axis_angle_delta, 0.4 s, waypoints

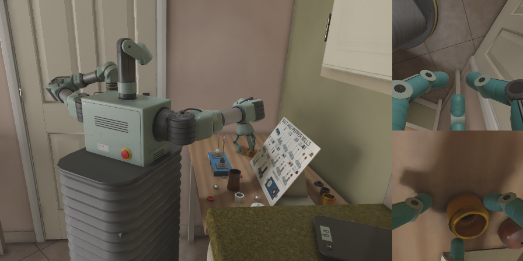R 629 -302 32, 2 -22 -98, 11 -97 22, 67, tips 0 -41 147, 36 21 146, -36 20 147. L 301 327 186, 0 0 -100, 1 100 0, 23, tips 0 20 147, 17 -10 147, -17 -10 147. Base. Camera -746 -648 605, 85 41 -33, 44 -89 4

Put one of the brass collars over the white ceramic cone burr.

right position: -0.1 0.0 -0.7; rotation: 0.09 -0.55 0.83 0.1; gripper: 6.4; thumb: 0.0 0.4 0.0; index: -0.3 -0.2 0.0; middle: 0.4 -0.2 0.0
left position: 0.0 0.0 0.0; rotation: 0.89 -0.45 -0.02 0.1; gripper: 2.4; thumb: 0.0 0.1 0.0; index: 0.0 0.0 0.1; middle: 0.0 0.0 0.0
base: 0.0 0.0 0.0
